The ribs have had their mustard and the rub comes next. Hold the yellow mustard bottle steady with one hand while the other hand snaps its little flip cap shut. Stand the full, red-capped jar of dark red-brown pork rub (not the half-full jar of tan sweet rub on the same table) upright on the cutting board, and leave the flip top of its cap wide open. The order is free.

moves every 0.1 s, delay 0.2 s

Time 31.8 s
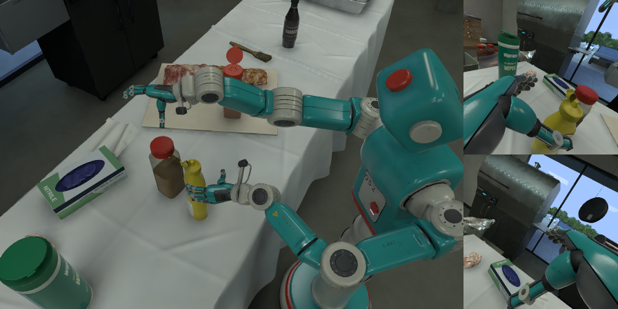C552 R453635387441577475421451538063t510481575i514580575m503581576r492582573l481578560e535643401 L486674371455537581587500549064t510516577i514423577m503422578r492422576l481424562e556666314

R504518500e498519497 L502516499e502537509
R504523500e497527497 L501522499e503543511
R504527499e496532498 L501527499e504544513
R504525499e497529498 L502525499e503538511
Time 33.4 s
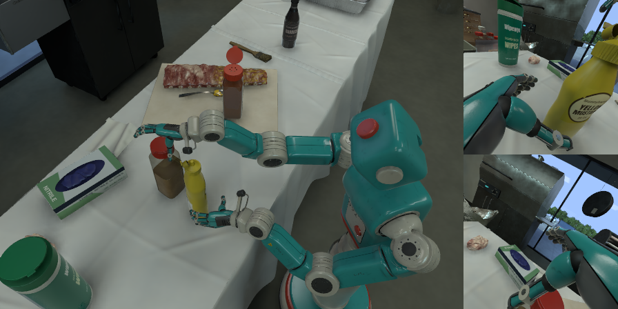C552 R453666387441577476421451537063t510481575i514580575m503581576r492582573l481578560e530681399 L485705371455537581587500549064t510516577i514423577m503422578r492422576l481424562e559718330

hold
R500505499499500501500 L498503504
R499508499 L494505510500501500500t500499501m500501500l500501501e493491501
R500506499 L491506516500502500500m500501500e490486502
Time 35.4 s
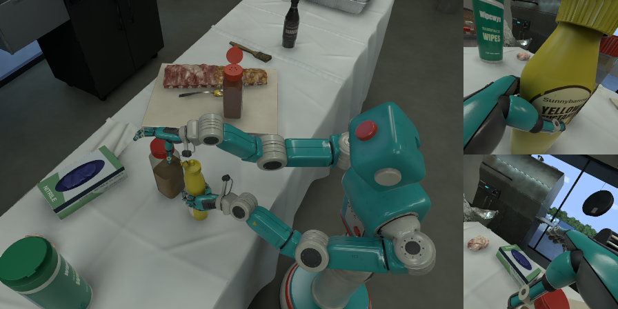C552 R452668387440576475421451538063t510481575i514580575m503581576r492582573l481578560e530683399 L476709386457537582588500547055t510501582i514437583m503435582r492436580l481434569e553704338

Lm500505500r500506500l500503502
Lm500505500r500501500
Lm500505500l500504502
Lt500498500m500501500r500501500l500505502
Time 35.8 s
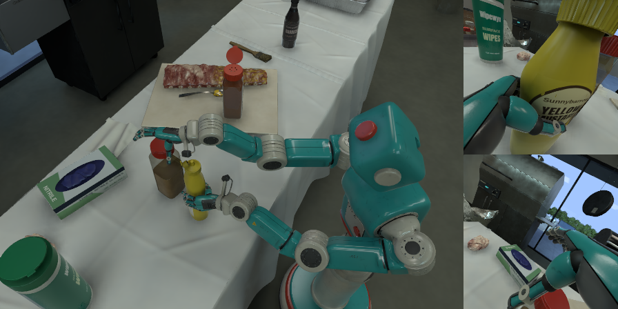C552 R452668387440576475421451538063t510481575i514580575m503581576r492582573l481578560e530683399 L476709386457537582588500547055t510502582i514434583m503441582r492441580l482435570e553704338

Lt501486501i500506501m500503500r500502500l500505502
Lt501474499i500512502m500506500r500504500
Lt502468496i500515502m500510499r500505500l500503501
Li500510500m500511498r500506500
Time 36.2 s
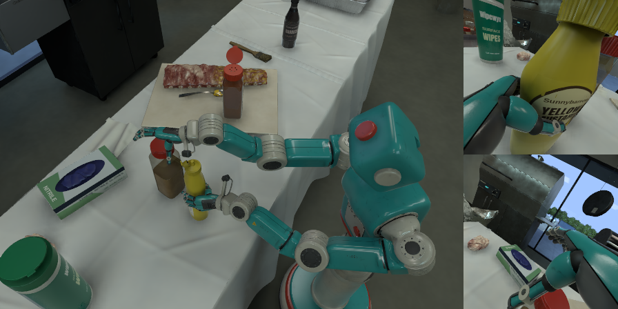C552 R452668387440576475421451538063t510481575i514580575m503581576r492582573l481578560e530683399 L476709386457537582588500547050t510500582i514437584m503442583r492441580l481440572e553704338

Li500508500r500506500
Lt501469495i500506500l501501500
Li500504500r500506500
hold
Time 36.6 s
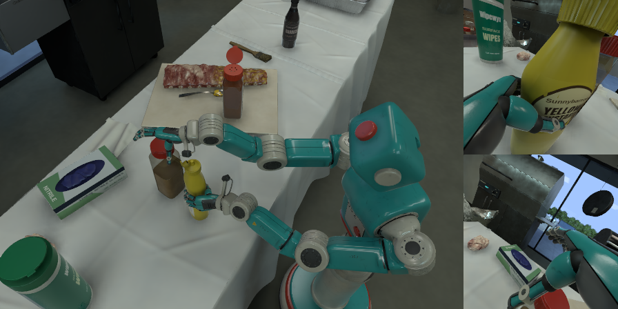C552 R452668387440576475421451538063t510481575i514580575m503581576r492582573l481578560e530683399 L476709386457537582588500547046t510499583i514443584m503443583r492442580l481441572e553704338

hold
hold
hold
R505500499 L504499499
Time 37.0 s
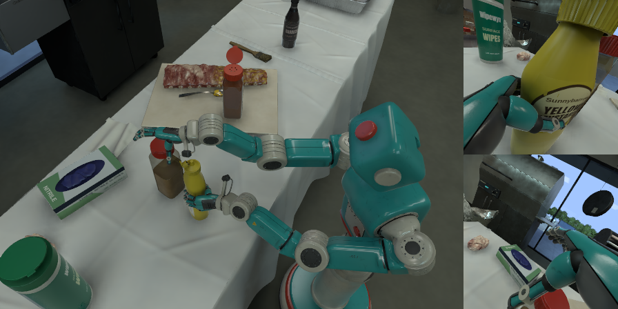C552 R452668387440576475421451538063t510481575i514580575m503581576r492582573l481578560e530683399 L476709386457537582588500547046t510499583i514442584m503443583r492442580l482441572e553704338

hold
hold
hold
R508504501
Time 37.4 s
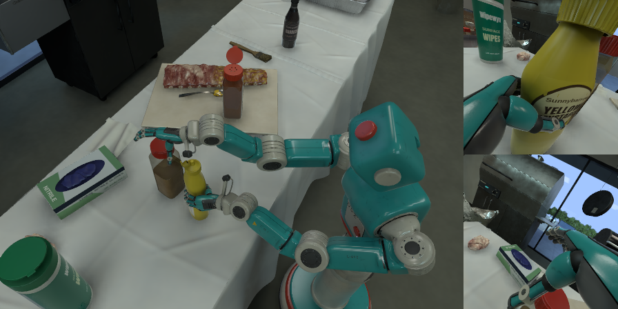C552 R453668387440576475422451538063t510481575i514580575m503581576r492582573l481578560e530684399 L476709386457538582588500547046t510498583i514442584m503442583r492441580l482441572e553705338

R514509503 Lt500470495i500505501l499502501
R516509505
R516506505
R515501504
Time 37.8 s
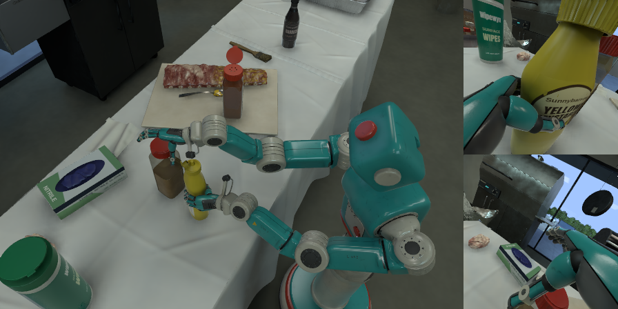C552 R456671388440576475422451538063t510481575i514580575m503581576r492582573l481578560e530690401 L476709386457537582588500547047t510498583i514441584m503442583r492441580l482441572e553705338

R514498503
R513497503
R511496503t496494496
R511496503
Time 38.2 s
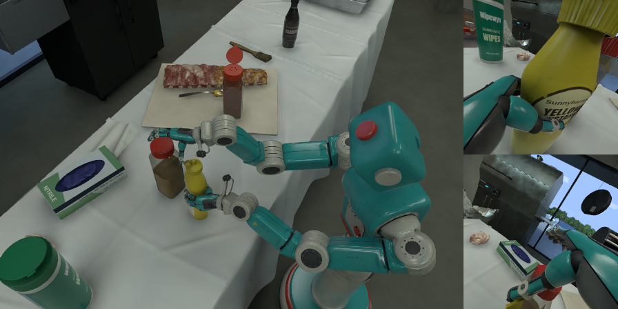C552 R461671390440576475422451538063t513485577i514580575m503581576r492582573l481578560e531694403 L477709386456537582588500547047t509499582i514442585m503443583r492442580l481441572e553705338

R512497503t498497498
R511500503
R509502502t500501500
R506503501
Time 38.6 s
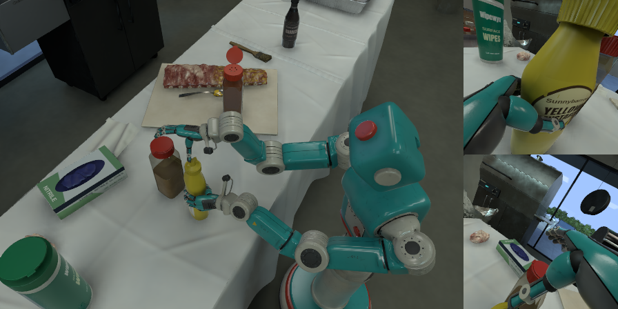C552 R465670391440576475422451538063t510480574i514580575m503581576r492582573l481578560e531696404 L476709386457537582588500547047t510499582i514441584m503443583r492442580l481441572e553705338

R503504500t499500500
L503499499
Lt499470495i500506500r501506500l500501500
R499498498t495499499
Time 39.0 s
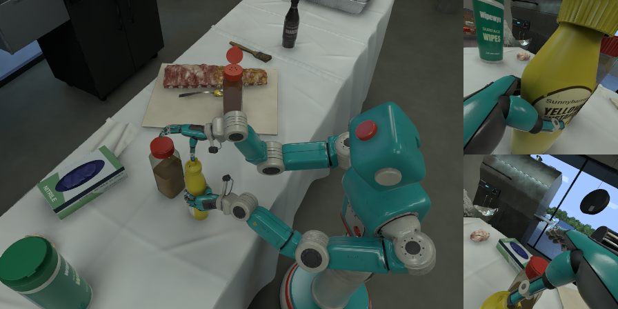C552 R467671392440576475421451538063t513482575i514580575m503581576r492582573l481578560e531697405 L477709386457537582588500547047t510499582i514441584m503443583r492442580l481441572e553705338

R499493498
R499485498501500501500
R499480498t500500501
R499482498t501500501
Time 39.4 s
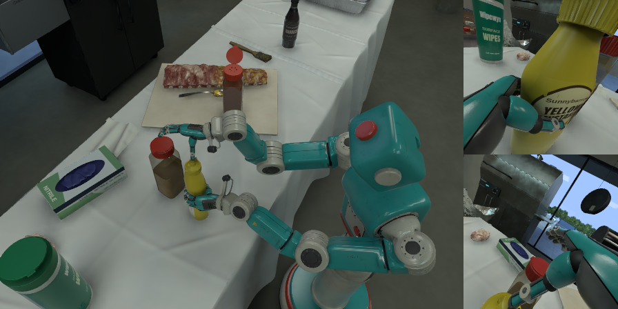C552 R466669392441577475421451538063t509481574i514580575m503581576r492582573l481578560e531694404 L476709386457538582588500547046t510499582i514442584m503443583r492442580l482441572e553705338

R500487498
R502493499t501500500
hold
hold
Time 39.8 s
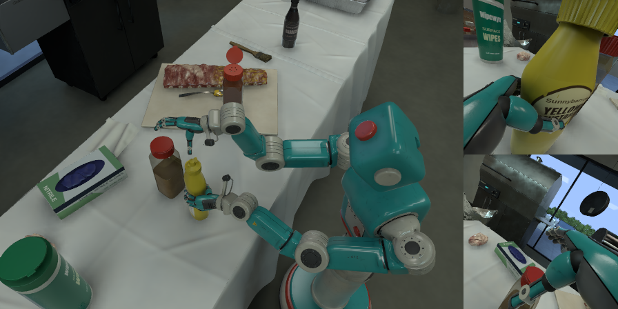C552 R465663391441576475421451537063t509481575i514580575m503581576r492582573l481578560e530689403 L476709386457537582588500547046t510499582i514442584m503443583r492442580l481441572e553705338

hold
hold
hold
R501499499
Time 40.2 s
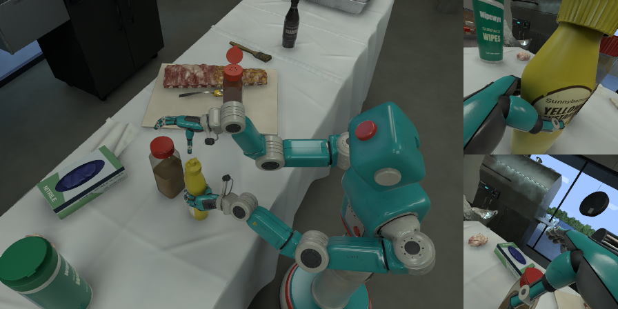C552 R465663391440576475421451537063t510481575i514580575m503581576r492582573l481578560e530689403 L476709386457537582588500547046t510499582i514442584m503443583r492442580l481441572e553705338

hold
hold
hold
R505499503 Lt499484499i500502500m500505499r500503500l500501500
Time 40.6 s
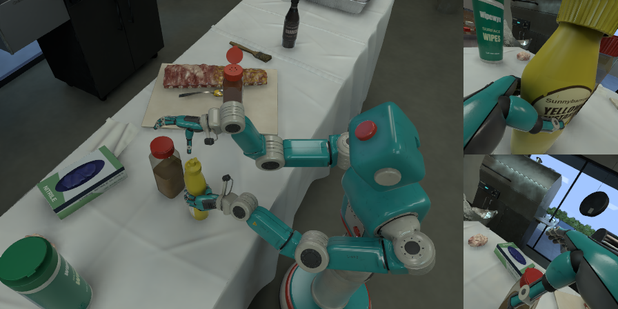C552 R465663391440576475421451537063t510481575i514580575m503581576r492582573l481578560e530688403 L476709386457537582588500547046t510499582i514442584m503443583r492442580l481441572e553705338

R510498506 Lt500501500i500501500m500501500r500501500l500499500
R514497510 Lt500502500i500498500m500498500r500498500l500498499
R518497512 Lt500504500i500496500m500496500r500496500l500496499e498494498
R520497514 Lt500507499i500488497m500484498r500486499l499489495
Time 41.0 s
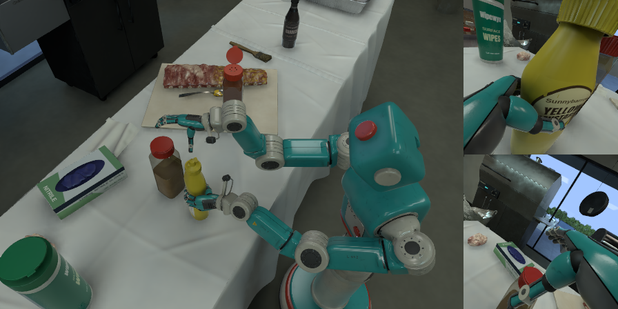C552 R467662393440576475421451537063t510481575i514580575m503581576r492582573l481578560e530690404 L476709386457537582588500547049t510501582i514442584m503442583r492441580l482441572e553705338

R520497515 Lt500514495i500481492m500483496r500483496l499483489
R520496516 L503499499i500482491m500486496r500487495l500488492
R520496515 L503498498i500493496l501495496e497495496
R520496515 L506497492l500497498e497498487
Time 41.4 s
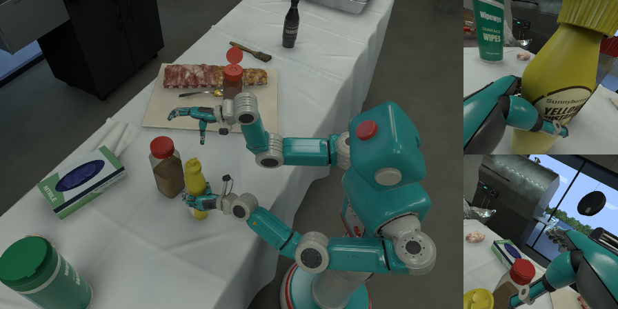C552 R475661400440576475421451537063t510481575i514580575m503581576r492582573l481578560e531692409 L477709386457537582588500547064t510511580i514426579m502426580r492426578l481428566e553704337

R520496515 L510496485l499496497e499503479
R520496514 L514494479l499498498e500502470
R518497513 L516493475l500499499e501499464
R514497510 L519492472e504498461
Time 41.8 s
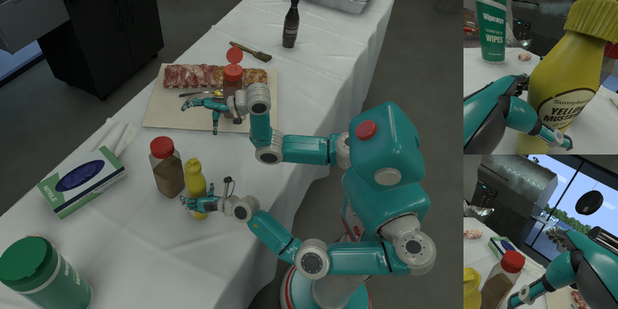C552 R483660406440576475421451538063t510481575i514580575m503581576r492582573l481578560e532693413 L479708382457537582588500547064t510516577i514423577m502422579r492422575l481424562e552705328

R510498507 L522490470e508500461
R507498504 L528488467
L532486466
R502499499 L533485468
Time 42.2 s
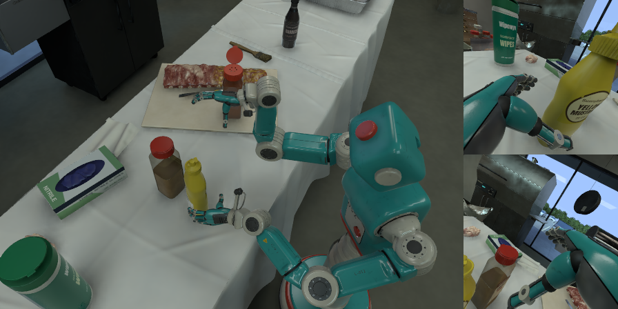C552 R488659411440576475421451537063t510481575i514580575m503581576r492582573l481578560e532693415 L486704370456537582588500547064t510516577i514423577m502422579r492422575l482424562e555705311

L530487472
L522490480
L514493487
L508496493
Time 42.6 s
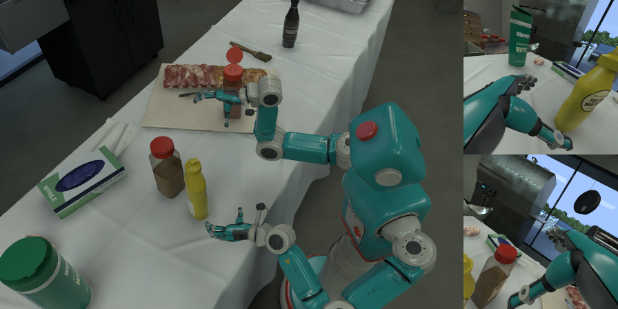C552 R488659411440576475421451537063t510481575i514580575m503581576r492582573l481578560e532693415 L499699357456537582588500547064t510516577i514423577m502422579r492422575l482424562e563705298

hold
hold
hold
hold
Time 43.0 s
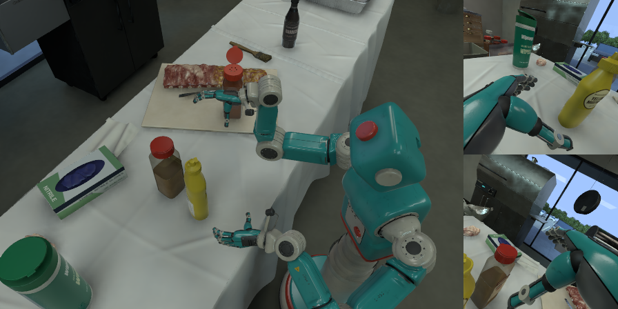C552 R488659411440576475421451537063t510481575i514580575m503581576r492582573l481578560e532693415 L501698354457537582588500547064t510516577i514423577m502422579r492422575l482424562e564705296

L501500500
L500500500
hold
L500499500
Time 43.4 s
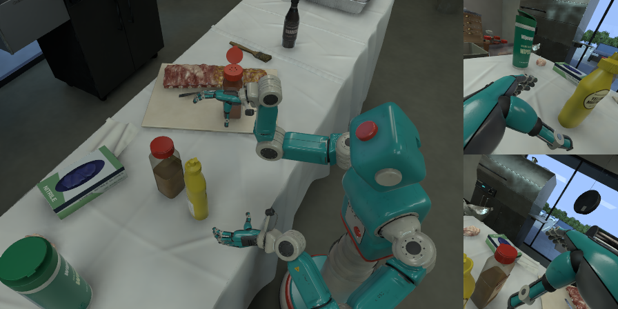C552 R488659411440576475421451537063t510481575i514580575m503581576r492582573l481578560e532693415 L501698355457537582588500547064t510516577i514423577m502422579r492422575l482424562e564705296

hold
hold
hold
hold
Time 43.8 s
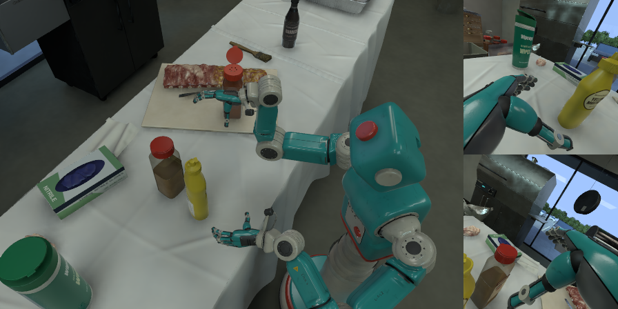C552 R488659411440576475421451537063t510481575i514580575m503581576r492582573l481578560e532693415 L501698355457537582588500547064t510516577i514423577m502422579r492422575l482424562e563705296

hold
hold
hold
hold
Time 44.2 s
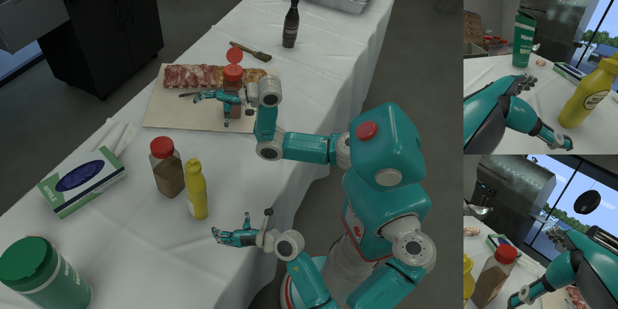C552 R488659411440576475421451537063t510481575i514580575m503581576r492582573l481578560e532693415 L501698355457537582588500547064t510516577i514423577m502422579r492422575l482424562e564705296

hold
hold
hold
hold
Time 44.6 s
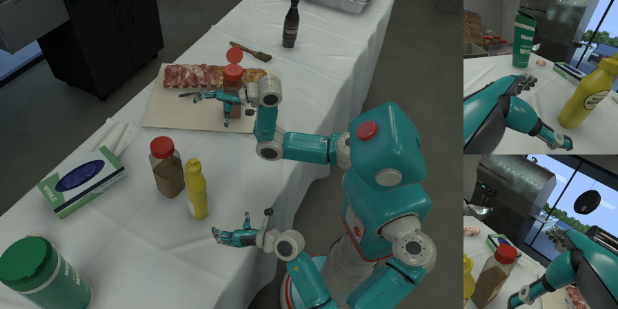C552 R488659411440576475421451537063t510481575i514580575m503581576r492582573l481578560e532693415 L501698355457537582588500547064t510516577i514423577m502422579r492422575l482424562e564705296

hold
hold
hold
hold
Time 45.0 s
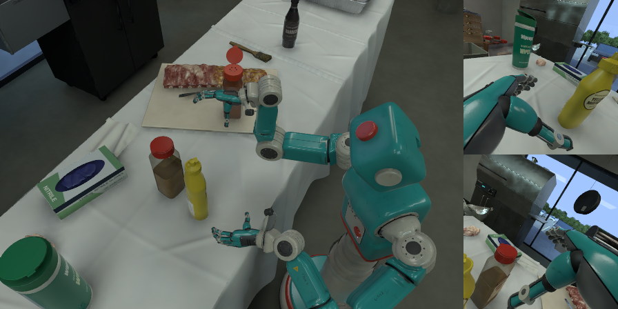C552 R488659411440576475421451537063t510481575i514580575m503581576r492582573l481578560e532693415 L501698355457537582588500547064t510516577i514423577m502422579r492422575l482424562e564705296

done
